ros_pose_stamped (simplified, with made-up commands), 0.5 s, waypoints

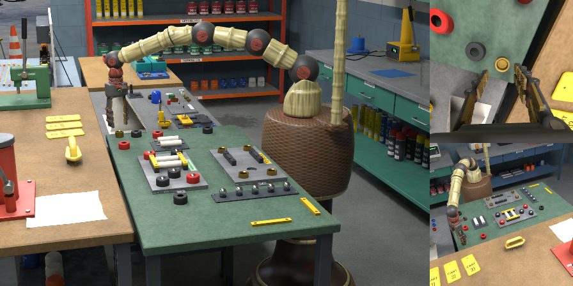R 766 -369 64, -1 0 -100, 96 30 -1, 58. Base. Camera 1176 2330 832, -29 -91 -31, -95 31 0
pose: {position: {x: 0.7661, y: -0.3688, z: 0.0643}, orientation: {x: -0.593, y: -0.805, z: 0.001, w: 0.004}}
gripper: {position: 0.0581}
base: {forward: 0.0000, left: 0.0000, turn_left: 0.000}

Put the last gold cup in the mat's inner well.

pose: {position: {x: 0.7654, y: -0.3594, z: 0.0591}, orientation: {x: -0.593, y: -0.805, z: 0.001, w: 0.004}}
